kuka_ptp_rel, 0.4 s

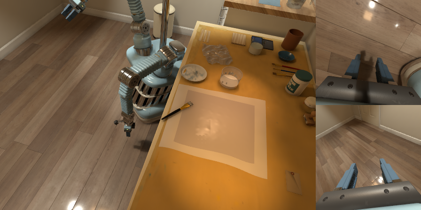R joints -22 3 5 97 134 -39 34, 578 -129 898, 81 12 -57, 14 -99 0, 60. L joints 15 71 -19 105 4 -3 122, 410 326 164, 1 -1 -100, -56 -83 0, 41. Torso joints 230. Camera 735 1225 1580, -35 -56 -75, -88 47 5

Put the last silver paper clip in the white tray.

R: PTP_REL {A1 0.00, A2 0.05, A3 0.00, A4 -0.07, A5 0.04, A6 -0.02, A7 -0.05}
L: PTP_REL {A1 11.13, A2 3.38, A3 -0.93, A4 1.52, A5 -15.44, A6 -7.93, A7 -2.62}
